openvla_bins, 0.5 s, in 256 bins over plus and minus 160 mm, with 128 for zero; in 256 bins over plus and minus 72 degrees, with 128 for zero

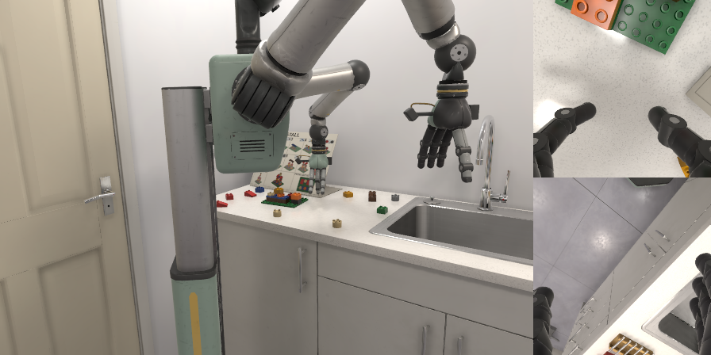R 388 -22 845, 3 98 22, -7 -21 97, 126, tips 0 -75 145, 23 74 147, 0 74 147, -23 74 147. L 216 45 1624, 3 98 17, 23 -17 96, 48, tips 0 34 145, 23 -99 132, 0 -32 147, -23 -95 135. Base. Camera 468, -3 -98 -22

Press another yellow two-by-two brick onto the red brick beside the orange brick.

128 128 128 128 128 128 255 128 128 128 128 128 128 128 128 128 128 128 128 203 122 168 127 90 119 98 128 128 128 128 127 127 128 128 128 128 126 126 128 128 128
